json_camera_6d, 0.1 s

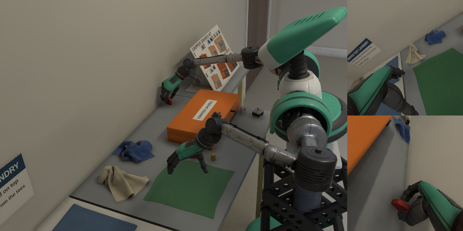R -27 -93 2113, -21 65 73, -74 38 -55, 30, tips 15 24 124, 23 69 126, 6 69 126, -10 40 66, -21 39 60. L 52 184 1357, 6 86 51, 97 7 -23, 96, tips 15 12 123, 21 -106 124, 4 -106 125, -13 -107 122, -28 -104 102. Base. Camera 1838, -6 -86 -51
{"right": {"position": [-0.027, -0.093, 2.113], "rotation": [0.634, 0.661, -0.402, -0.744, 0.377, -0.552], "gripper": 0.030, "thumb": [0.015, 0.024, 0.124], "index": [0.023, 0.069, 0.126], "middle": [0.006, 0.069, 0.126], "ring": [-0.010, 0.040, 0.066], "little": [-0.021, 0.039, 0.060]}, "left": {"position": [0.052, 0.184, 1.357], "rotation": [0.229, -0.514, 0.827, 0.971, 0.065, -0.228], "gripper": 0.096, "thumb": [0.015, 0.012, 0.123], "index": [0.021, -0.106, 0.124], "middle": [0.004, -0.106, 0.125], "ring": [-0.013, -0.107, 0.122], "little": [-0.028, -0.104, 0.102]}, "base": [0.000, 0.000, 0.000]}

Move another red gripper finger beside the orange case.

{"right": {"position": [-0.028, -0.091, 2.115], "rotation": [0.633, 0.662, -0.401, -0.744, 0.377, -0.552], "gripper": 0.030, "thumb": [0.015, 0.024, 0.124], "index": [0.023, 0.069, 0.126], "middle": [0.006, 0.069, 0.126], "ring": [-0.010, 0.040, 0.066], "little": [-0.022, 0.039, 0.060]}, "left": {"position": [0.052, 0.184, 1.357], "rotation": [0.229, -0.514, 0.826, 0.971, 0.065, -0.229], "gripper": 0.096, "thumb": [0.015, 0.012, 0.123], "index": [0.021, -0.106, 0.124], "middle": [0.004, -0.106, 0.125], "ring": [-0.013, -0.107, 0.122], "little": [-0.028, -0.104, 0.102]}, "base": [0.000, 0.000, 0.000]}
